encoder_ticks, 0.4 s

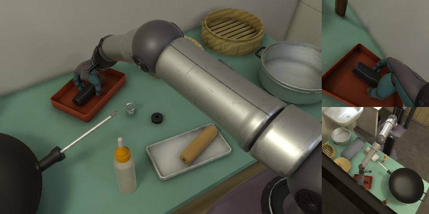R joints -11 85 -19 41 64 31 -64, 787 120 881, 0 0 -100, 87 50 0, 56, tips 15 11 124, 24 81 125, 6 82 125, -10 40 63, -22 39 56. Torso joints 839. Base. Camera 13 307 1620, 57 -36 -74, -52 -85 1
1918,3019,1827,2512,2779,2397,1315,56,15,11,124,24,81,125,6,82,125,-10,40,63,-22,39,56,839,0,0,2048

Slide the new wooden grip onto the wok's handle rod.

1916,3008,1825,2521,2777,2399,1316,56,15,11,124,24,82,125,6,82,125,-10,40,65,-22,39,60,839,0,0,2048
